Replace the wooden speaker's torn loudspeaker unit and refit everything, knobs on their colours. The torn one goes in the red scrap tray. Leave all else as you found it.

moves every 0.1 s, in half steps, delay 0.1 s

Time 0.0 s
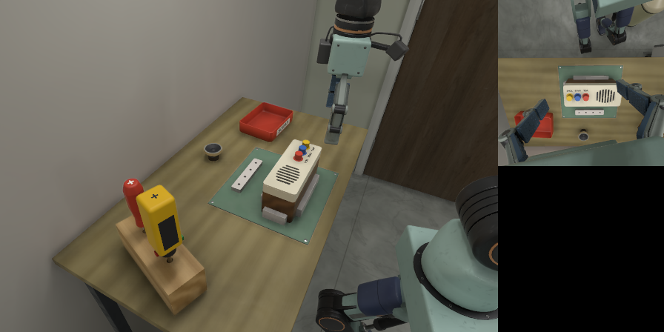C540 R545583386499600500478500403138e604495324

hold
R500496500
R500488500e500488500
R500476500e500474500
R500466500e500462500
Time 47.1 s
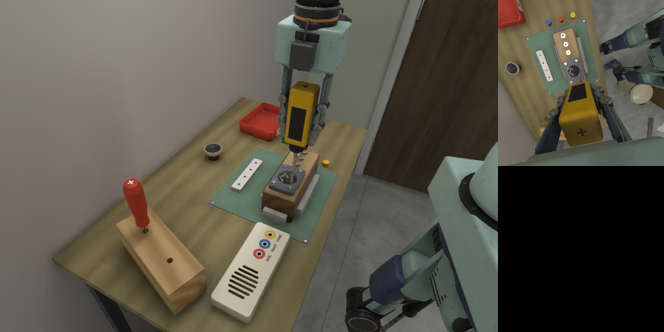C540 R526574368500600500588500453041e580451325

R531500559
R520510535
R509516515
R502518504
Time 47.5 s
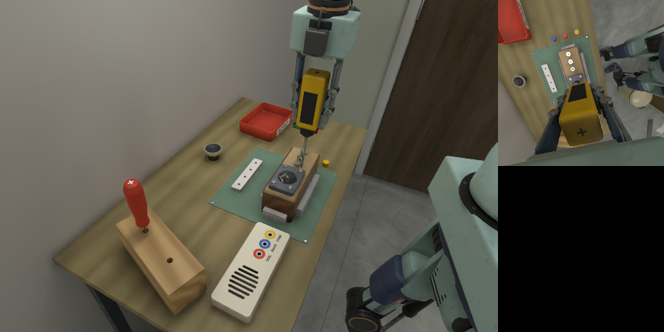C540 R532574380500600499588500453041e578451327

R500518500
R500512500
hold
hold
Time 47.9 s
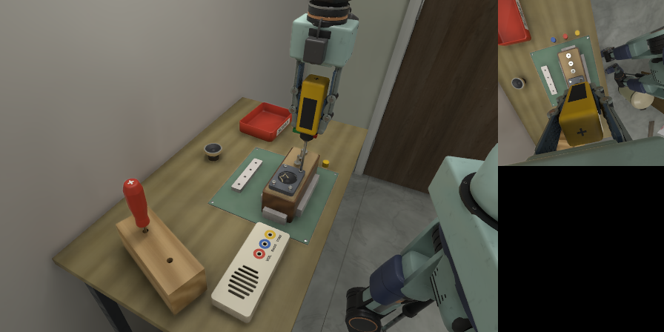C540 R532577380500600500588500453041e575452328

R501508498
R501510498
R501512498
hold
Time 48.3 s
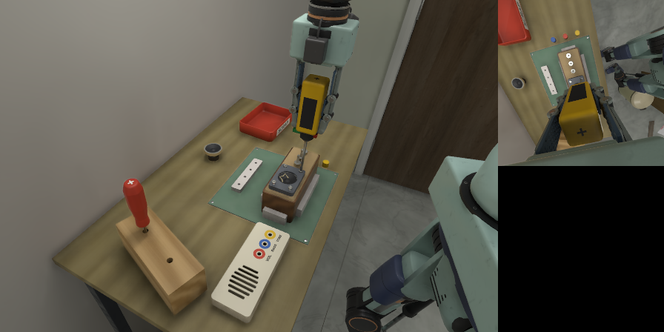C540 R532577380500600500588500453041e575452328

hold
hold
hold
R500512500
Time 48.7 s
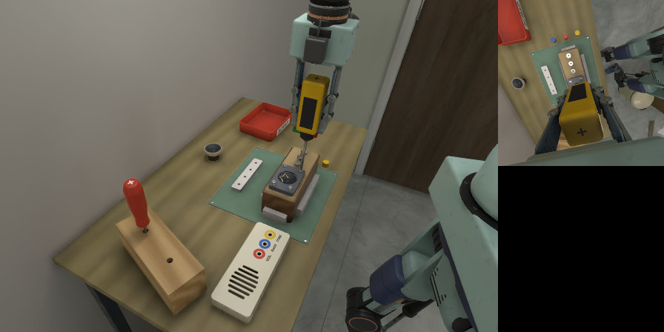C540 R532576380500600500588500453041e575452328

hold
hold
R501512498
hold
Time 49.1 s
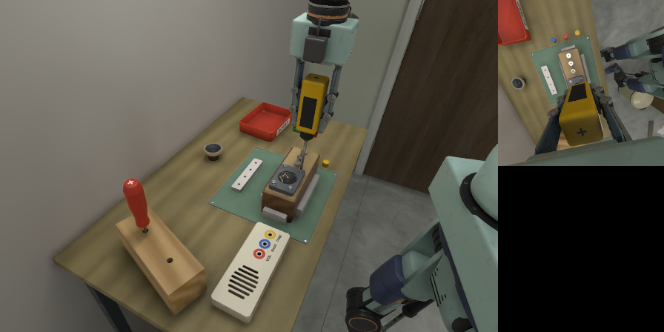C540 R532576380500600500588500453041e575452328

hold
hold
hold
hold
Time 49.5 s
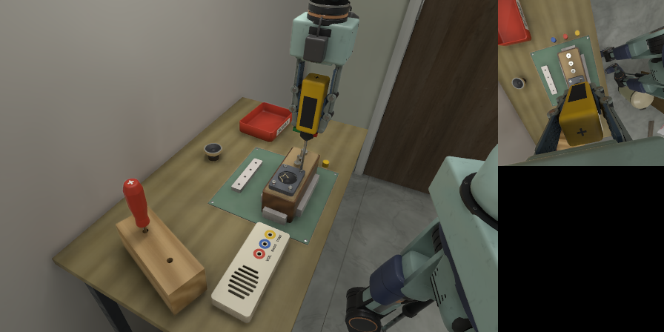C540 R532576380500600500588500453041e576452328

hold
hold
R501514498
R501512498
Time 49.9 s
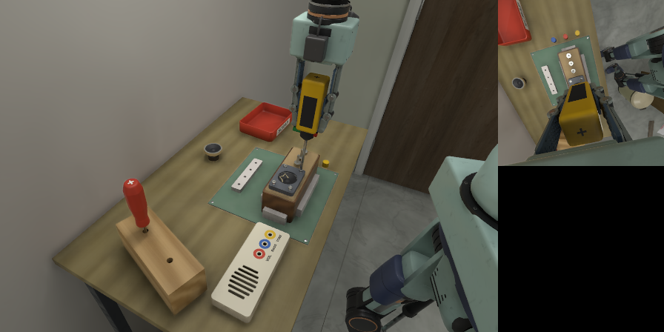C540 R532576380500600500588500453041e576452328

hold
hold
hold
hold
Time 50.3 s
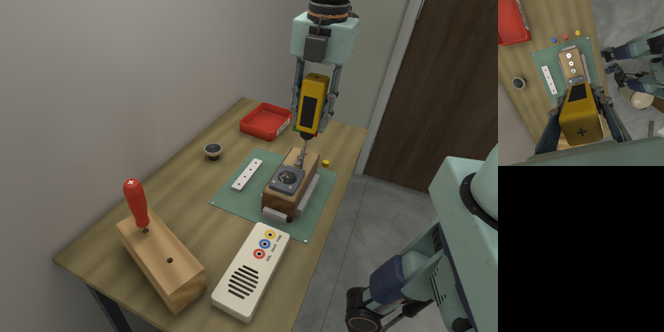C540 R532576380500600500588500453041e576452328

hold
R501498498
R497486501
R483480508
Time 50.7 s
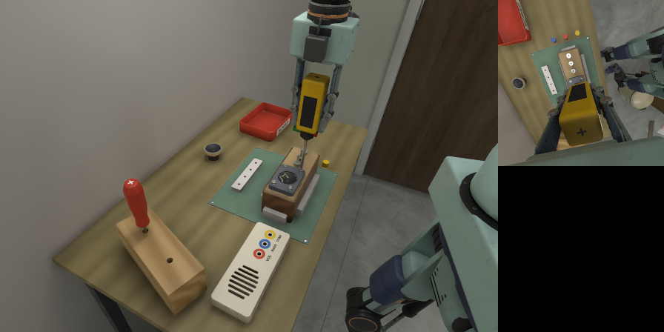C540 R532576380500600500588500453041e576452327

R468484515
R461494520e455512499
R464502522
R477508513
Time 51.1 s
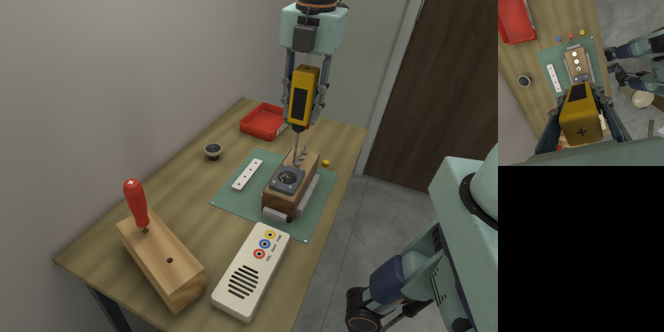C540 R525573384500600500588499453041e569454327

R491514506
R500518500
R503520499
R500512500
